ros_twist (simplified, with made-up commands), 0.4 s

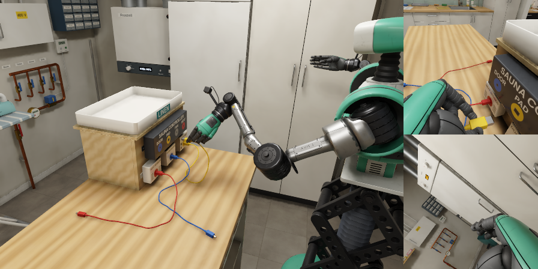R 311 -506 1282, 85 53 -2, 53 -85 -2, 96, tips 15 -12 123, 21 106 124, 4 106 125, -13 107 122, -28 104 102. L 618 226 1047, 62 10 -78, 17 -99 0, 5, tips 17 -31 124, 16 -57 126, 7 -45 62, -10 -43 56, -22 -42 51. Base. Camera 66 1062 1540, 46 -78 -43, -86 -52 1

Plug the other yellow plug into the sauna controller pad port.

right_twist: {linear: {x: 0.000, y: 0.000, z: 0.000}, angular: {x: 0.00, y: 0.00, z: 0.00}}
right_gripper: {position: 0.096}
right_thumb: {thumb_x: 0.000, thumb_y: 0.000, thumb_z: 0.000}
right_index: {index_x: 0.000, index_y: 0.000, index_z: 0.000}
right_middle: {middle_x: 0.000, middle_y: 0.000, middle_z: 0.000}
right_ring: {ring_x: 0.000, ring_y: 0.000, ring_z: 0.000}
right_little: {little_x: 0.000, little_y: 0.000, little_z: 0.000}
left_twist: {linear: {x: 0.050, y: 0.016, z: -0.013}, angular: {x: 0.03, y: 0.02, z: 0.03}}
left_gripper: {position: 0.000}
left_thumb: {thumb_x: 0.000, thumb_y: 0.000, thumb_z: 0.000}
left_index: {index_x: 0.000, index_y: 0.000, index_z: 0.000}
left_middle: {middle_x: 0.000, middle_y: 0.000, middle_z: 0.000}
left_ring: {ring_x: 0.000, ring_y: 0.000, ring_z: 0.000}
left_little: {little_x: 0.000, little_y: 0.000, little_z: 0.000}
cmd_vel: {linear: {x: 0.000, y: 0.000}, angular: {z: 0.000}}
